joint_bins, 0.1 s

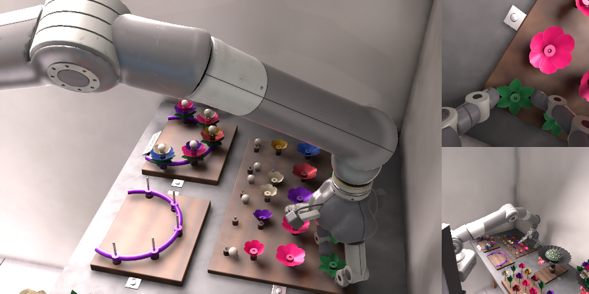R joints 53 67 30 61 -50 71 -118, 621 -432 839, 1 3 -100, 27 96 4, 42, tips 0 -34 176, 30 125 157, 0 31 178, -30 124 157. Torso joints 776. Base. Camera 125 -850 1565, 43 67 -61, 84 -54 0

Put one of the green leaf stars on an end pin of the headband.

128 128 128 128 128 128 128 41 128 126 127 128 128 129 128 127 127 128 127 129 128 128 128 128
